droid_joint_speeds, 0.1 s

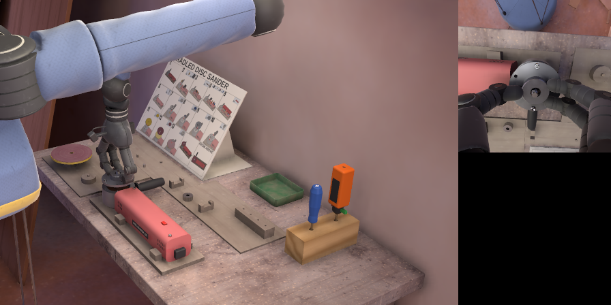R joints 99 15 -116 126 -66 -7 118, 508 21 89, 0 -1 -100, 17 99 0, 34, tips 0 -29 158, 15 28 160, -15 27 160. Torso joints 779. Base. Camera -508 -1361 1026, 65 62 -45, 71 -71 5

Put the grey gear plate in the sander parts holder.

[0.15, 0.07, 0.13, 0.10, -0.05, 0.17, -0.05, 0.88, 0.000, -0.010, 0.000, 0.000, 0.000, 0.000, 0.000, 0.010, 0.000, 0.001, 0.000, 0.000, 0.00]
